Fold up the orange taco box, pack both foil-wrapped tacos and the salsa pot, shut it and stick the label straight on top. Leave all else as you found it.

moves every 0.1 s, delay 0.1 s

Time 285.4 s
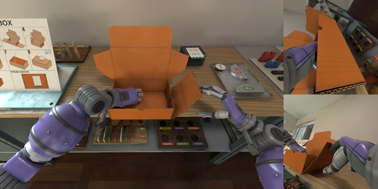C548 R553594327421543544480414548072t515503624i521590625m504590625r488592622e589597225 L485612342491580560403506478077t509499624i518408625m504407625r488406622e418592257 E500548

R472486522512480485500
R465490518510483489500
R461493514508487491500
R461499509507494489500
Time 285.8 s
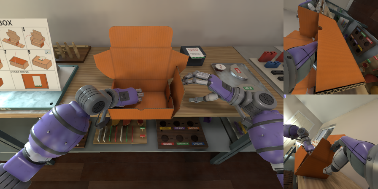C548 R542588335421554529451416521073t515503624i522591626m504590625r488592622e591592247 L485612342491580560403506478077t509499624i518408625m504407625r488406622e418592257 E500548

R465505506506500485500i499501500e500497508
R471510505506504480500
R478512505506506477500
R484514504506507477500
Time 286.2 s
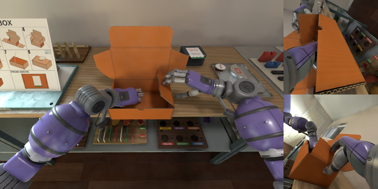C548 R528590338433567532433427512073t515503624i521591626m504590625r488592622e590590253 L485612342491580560403506478077t509499624i518408625m504407625r488406622e418592257 E500548

R488514503506507477500
R491515503507507477500
R493515504507506476500i501499500
R495516505506505476500
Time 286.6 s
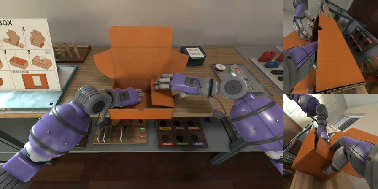C548 R523596339462581545413452514074t515503624i521592625m504590625r488592622e595586254 L485612342491580560403506478077t509499624i518408625m504407625r488406622e418592257 E500548

R497516506506504476500t500502500i500498500m500497500r500498500
R499514504504503483500t500505500i500499500m500495500r500496500
R501511503502501491500i499500500m500495500r500496500
R502510502502501494500t500504500i500501500m500495500r500496500
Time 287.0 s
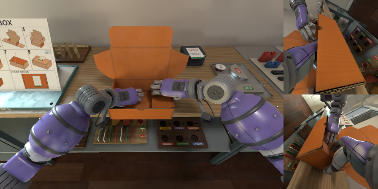C548 R523602340491584553404479516070t515505624i521591625m504588625r488590622e594585257 L485612342491580560403506478077t509499624i518408625m504407625r488406622e418592257 E500548

R503510502502501495500t500504500m500495500r500495500
R503509502502500495500t500504500i501500500m500500501
R504509502501500495500t500504500m500501500r500495500
R504508502501501495500t500504500r500495500
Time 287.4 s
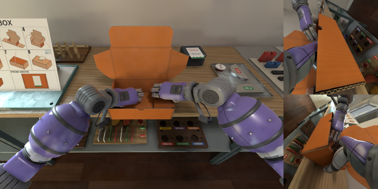C548 R524605341497583556402486516064t515510624i521592625m504584625r488584622e594585257 L485612342491580560403506478077t509499624i518408625m504407625r488406622e418592257 E500548

R505508502501501495500t500499500r500495500
R505507502502500495500t500505500i500494501m500496500r500502500
R505507502502500495500
R504505502501500496500t501506499r500502500
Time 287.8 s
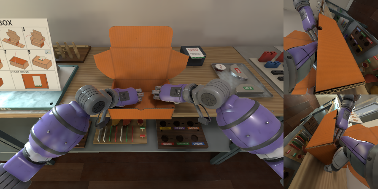C548 R526607341503581558402492517062t515512624i521591625m504586625r488580622e594585256 L485612342491580560403506478077t509499624i518408625m504407625r488406622e418592257 E500548

R503504502501500497500t501505500i500496500m500496500r500499500
R501503503501501497500i500496500m500495500
R500502503500501497500t500502500m500495500
R498501502t499503499i499495499m500494499r500499500
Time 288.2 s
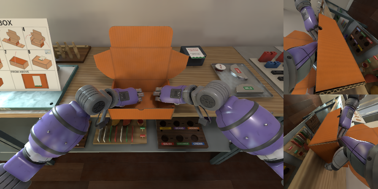C548 R528609341507580559401496517051t516519624i521586626m504582625r488582622e594585256 L485612342491580560403506478077t509499624i518408625m504407625r488406622e418592257 E500548

R498501502500500498500t500505499i500495499
R497501503500500498500t500506499i500495499m500494499r500499500
R497501503500501497500t500506500i500496500r500498500
R499501503500501494500t500506499i500496500
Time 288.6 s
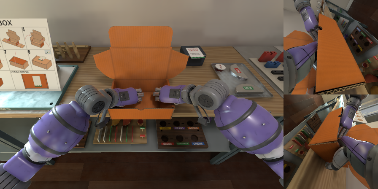C548 R527609342509580560401499516043t515522623i521582625m504579625r488581622e594585257 L485612342491580560403506478077t509500624i518408625m504407625r488406622e417592257 E500548

R500500504499501490500t500506499i500496500m500496499r500498499 Lt506497501i503500501
R500500504498501488500t500505499i500496500m500495499r500498499
R501500504498501488500t500505500i500495500r500498500 Lt507496501
R502500504499502488500t500505500 Lt507493501i503502500m500501500
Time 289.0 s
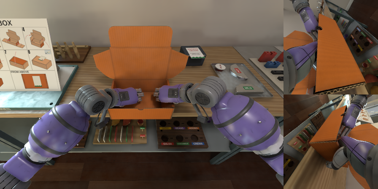C548 R528609342517579559402509515036t515527623i521580625m504577624r488578621e593584260 L485612342492580560403506478077t508500624i518408625m504407625r488406622e417592257 E500548

R503501505499502489500t501505499i500493499m500494499r500498500 Lt507490501i503504500m500502500
R503502505500503497500i499491499r500498500
R504503504502503505500m500492499r500498500 Lt507492501i503504501
R505504503503503510500 Lt507495501i503504501
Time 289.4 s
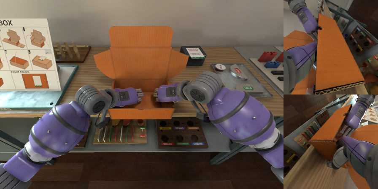C548 R529608342523577559403518514035t515530622i522581625m504578625r488576621e592583263 L485612342491580560403506478075t508498624i518407625m504409625r488406622e418592257 E500548

R505504503504502511500t500506499i500488498m500489498r500498500 Lt507497501i503503501m500499500
R504503503503502508500r500498500 Lt507498501i503502501
Rt500506499i500488498m500489498r500497500
Rt500505499i499488499m500488498 Lt507500501m500499500
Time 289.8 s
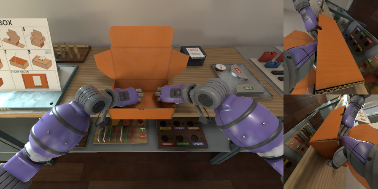C548 R529608343513578561401503516025t515535621i521576625m504574625r488574621e595584258 L485612342491580560403506478075t508498624i518406625m504408625r488406622e418592257 E500548

Rt501507498i499487498m500488497r500497500 Li503501500
Rt501508498i499487498m500487497r500497499
Rt501509497i500487497r500497499 Lt507499500i503502500
R504501502500501497500t501511497i500486497m501486496r500497499 Lt507497501
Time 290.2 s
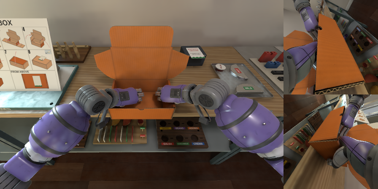C548 R529608343512578562401503516022t515536621i521574625m504572625r488572621e595584258 L485612342491580560403506478076t508498624i518407625m504408625r488406622e418592257 E500548

R503501502499501494500t501512496i500486497m501486496 Lt507498501
R501501502498501491500t501512496i499486497r500497500 Lt507499501
R500501502498501490500t501512496i499487497m500487496
R499501502498502490500t500512496i499488497m500488496 Li503501501
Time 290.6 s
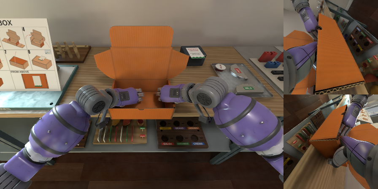C548 R530608343517578561402510516013t516539621i521568624m504568624r488569621e594584260 L485612342491580560403506478076t508498624i518407625m504408625r488406622e418592257 E500548

R499501502497502490500t500509498i500491498m500490497r500498500 Lt507499501
R498500502498501494500t500510497i500492498m501490497
R498501502500501503500t501512495i500489496m501489496r500498500
R499501501502502509500t501514494i500488496m501488496r500497500
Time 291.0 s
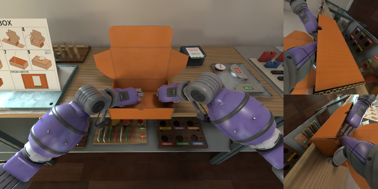C548 R530608343525577559403520515007t516543621i521564624m504564624r488566621e592583263 L485612342492580560403506478076t508499624i518408625m504408625r488406622e417592257 E500548

R500501501503502512500t501516493i500487496m500487495 Lt507497501i503501501
R501501501503502510500t501517493r500497500 Lt507496501i503502501
Rt501519492m500487495r500497499 Lt507495501m500501500
R500501502501501501500r500496499 Lt507493501i503504500
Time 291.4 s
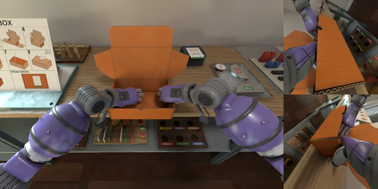C548 R530609343514578561401505516005t515542621i521561623m504563624r488565621e595584258 L485612342492580560403506478076t508498624i518407626m504408625r488406622e417592257 E500548

Rt502520491m501486494 Lt507492501
Rr500496499 Lt507494501
R500502502502500499500t502515495i499493498m501491497 Lt507497501i503503501
R499504501507500496500t501510497i499496499m500492497r500497499 Lt507498501m500499500
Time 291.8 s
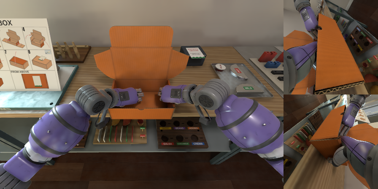C548 R530609343513577562401504517005t515542622i521560623m504562625r488564621e595584257 L485612342491580560403506478075t508498624i518406625m504408625r488406622e418592257 E500548

R499507500510500496500t500507498i499498499m500493497 Lt507499501i503502501
R499510501507500498500t500505499i500499500m500492497r500498499
R499513501t501504499i500499500m501491496
R499517501502501500500t501504499i500501501r500499500 Lt507497501
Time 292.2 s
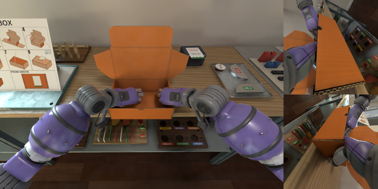C548 R530609343515571569401505516006t514540623i521561624m504562625r488564621e595585255 L485612342491580560403506478076t508498624i518407625m504408625r488406622e418592257 E500548

R499518501t502507498i500499500m500497499 Lt507496501i503503501m500501500
R500518500t502506498i500500499 Lt507495501
hold
Ri500501500 Li503504500
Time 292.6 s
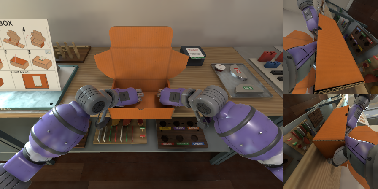C548 R529610343514571568401504516007t513539623i521561624m504561625r488563621e595586255 L485612342491579560403506478076t508498624i517407625m504408625r488406622e418592258 E500548

Rt503505498
R500515501t502503499m500499499 Lt507496501i503503500
R500512502t500501500i500499500m500499500 Lt507497501
R500510502502500499500t500499500i500500499m500501500r500501500 Lt507498501i504502501m500499500
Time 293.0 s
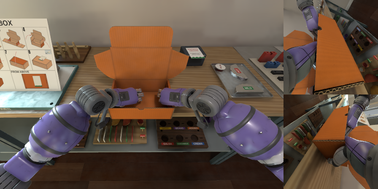C548 R529610343514572568401504516008t513539623i521562624m504562625r488563621e595585255 L485612342491579560403506478076t508498624i517407625m504408625r488406622e418592258 E500548

R500507503501501499500t500499500i500501499m500502500r500502500 Lt507499501
R500504504499501500500t500498500i500503500m500503500r500503500
R500501504496501501500t500497500i500504501m500503500r500504500 Lt507500501i504501501
R500499505492501502500t501487501i500510502m500507501r500508500 Lt507499501
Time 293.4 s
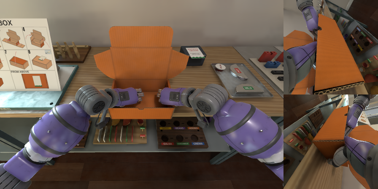C548 R529610343514574566401504516011t512537623i521562623m504564625r488565621e595585256 L485612342491579560403506478076t508498624i517407625m504408625r488406622e418592257 E500548

R499496505489501503500t502478501i500516502m500512500r500512500 Lt507496501i503503501
R499495504487501504500t503470500i500521501m500516500r500517500 Lt507493501i503504501m500501500
R499495503487501504500t503475499i500518500m500515500r500514500 Lt507491501i503506501m500502500
R500495503488500504500t501490500i500510500r500508500 Lt507490501
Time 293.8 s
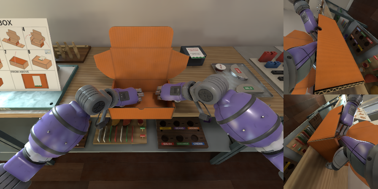C548 R529609343511583554401503517046t514516624i521579625m504576625r488578621e594583261 L485612342491580560403506478076t508498624i517407625m504408625r488406622e418592257 E500548

R500495503489500504500t500501500i500502500 Lt507491501
R499489501489502505500t499504501i500497500 Lt507494501i503505501
R499477497489504507500 Lt507496501i503504500m500499500
R499465492490506510500 Lt507498501i503503500
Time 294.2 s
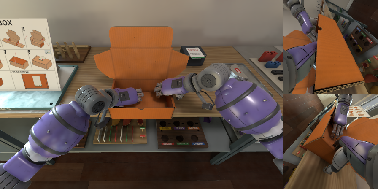C548 R529606343506592539402499518064t515507624i521587625m504585625r488586621e592580266 L485612342491580560403506478074t508497624i518407625m504409625r488406622e418592257 E500548

R498456488492509513500t500501500 Lt507499500i503502500m500498500
R494449484494511516500e505497498
R489444480494512519500e503499497 Lt507500501i503501501
R485442478494512522500e501501498 Lt507500501
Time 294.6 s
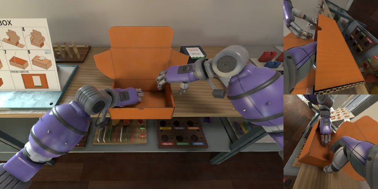C548 R527588338493596529406485530062t515508624i521586625m504585625r488586621e594577267 L485612342491580560403506478075t508498624i518407625m504408625r488406622e418592257 E500548

R482444478495512523500
R480444477495513524500
R479444477494513524500
R482454480495511521500 Lt507501501
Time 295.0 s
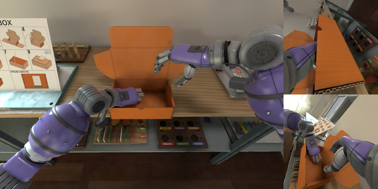C548 R519563327468591525422459548062t515508624i521586625m504585625r488586621e594578267 L485612342492580560403506478075t508498624i517407625m504408625r488406622e418592257 E500548

R491476490
hold
Lt507500500
Lt507497500i503502500
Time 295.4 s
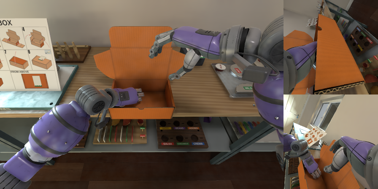C548 R514550322454585525436448557062t515508624i521586625m504585625r488586621e592578268 L485612342491580560403506478075t508498624i517407625m504408625r488406622e418592257 E500548

Lt507495501i503503500m500501500
Lt507497501i503502500
R499501503 Lt507498501
R499502503 Lt507499501i503502501m500499500
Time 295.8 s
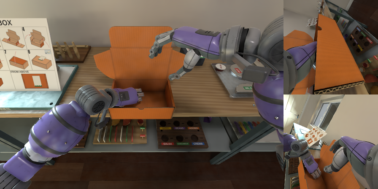C548 R514551322454585525436449557062t515508624i521586625m504585625r488586621e592578268 L485612342491580560403506478075t508497624i517407625m504408625r488406622e418592257 E500548

Lt507500501
Li504501501
hold
Lt507500501
R500500502t513506501i501508499m500504500r500501500
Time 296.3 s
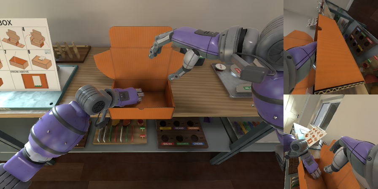C548 R514551322454585525436449557062t515508624i521586625m504585625r488586621e592578269 L485612342492580560403506478076t508498624i518407625m504407625r488406622e418592257 E500548

Rt541528495i502524496m500520501r499509500
Rt554552480i504541486m500543495r498529497
Rt541570462i504543478m501552485r496547485
Rt501572453i504531479m501542481r496541483
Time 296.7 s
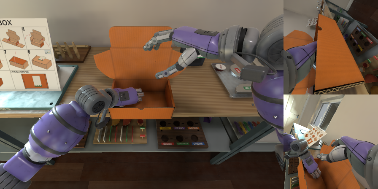C548 R514551322454585525436449557059t564543615i524618617m504617625r486605621e592578269 L485612342491580560403506478075t508498624i518407625m504407625r488406622e418592257 E500548

Rt484549466i502517485r497528481
Rt484522485i501508492m500510491r499513489
Rt493507494i500504496m500506493r499508492
Rt497502498i500502498m500505494e496503499
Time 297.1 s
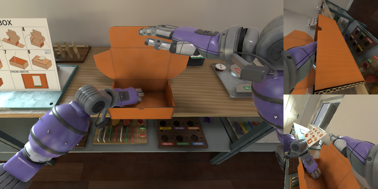C548 R514551322454585525436449557029t558602575i527642598m504649607r483642600e592578269 L485612342491580560403506478075t508498624i518407625m504407625r488406622e418592257 E500548

Rt498502499e487510501 Lt507501500
Re478515503
Rt500500501e472518504
Re469517504
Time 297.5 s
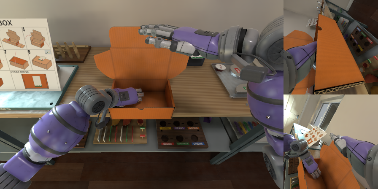C548 R514551322454585525436448557029t556604574i527643597m504653602r482645597e587582269 L485612342492580560403507478076t508498624i518407625m504407625r488406622e418592257 E500548

Rt501499501e474513504 Li503500500
R500501501t499500500
hold
hold
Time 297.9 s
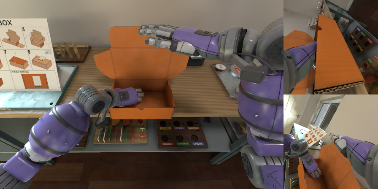C548 R514551322454585525436448557030t556604574i527643597m504653602r482645597e577587270 L485612342492580560403506478076t508498623i518407625m504407625r488406622e418592257 E500548

hold
R492500524495500502500
R484499546491501503500
R479499557490501503500
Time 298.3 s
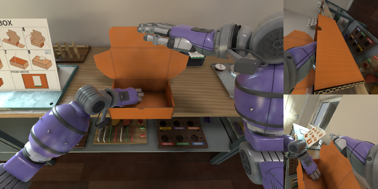C548 R512551328452585521437450559029t555604574i527643597m504653602r482645597e576586273 L485612342492579560403506478076t508498623i517407625m504407625r488406622e417592257 E500548

R480501554491501503500
R485509539493501503500e480491515
R491518520e488505500
R496520496502500501500e498517486
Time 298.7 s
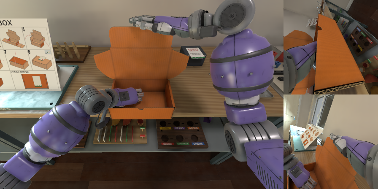C548 R505553346449586511439456565029t555604574i527643597m504653602r482645597e567579283 L485612342492580560403506478076t508498623i517407625m504407625r488406622e418592257 E500548

R499516477506500500500
R500514467508500500500r500499501
R500516467508500500500r500498503
R500517476513500500500i500498502
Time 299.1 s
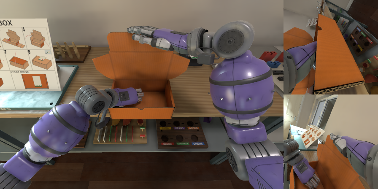C548 R504558336449583520439448560030t555604574i527645595m504653602r483647595e568586275 L485612342492580560403506478076t508498623i517407625m504407625r488406622e418592257 E500548

R500517488518500499500r500497504
R500516498520500499500i500498502r499497504
R500515504521500500500
R500515507519500500500i499498502r499497503
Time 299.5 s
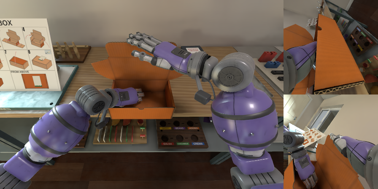C548 R504563332449575542439434544030t555604574i527644596m504653602r483647595e571595261 L485612342492580560403506478076t508498623i517407625m504407625r488406622e418592257 E500548

R500516510518500500500r499497503e499511477
R500517512515500500500i499498502e499508481
R500521513514500500500r500496505
R500529514513500499500r500495505
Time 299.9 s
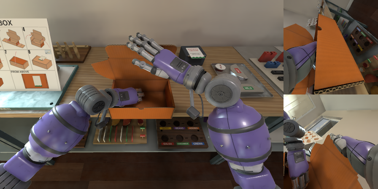C548 R504566336448560561440424524030t555604574i527645595m504654601r482647594e571600252 L485612342491579560403506478076t508498623i517406625m504407625r488406622e418592258 E500548

R500538515512501499500m500499501r500495506
R500541517509501499500i500499502r500495506
R501538517506501500500i500501499m501498502e500502494
R502536515504500500500m501499502r501495506e494503496
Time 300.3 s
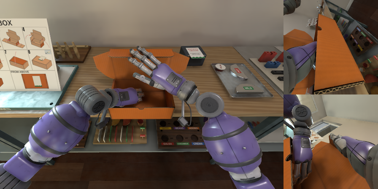C548 R504578341449548571440421510029t555604574i526642598m504654601r482645597e574601246 L485612342492580560403506478076t508498623i517407625m504407625r488406622e418592257 E500548

R502535514502500500500i500501499m500500501
R502529516
R501523519r500497503
R501518523
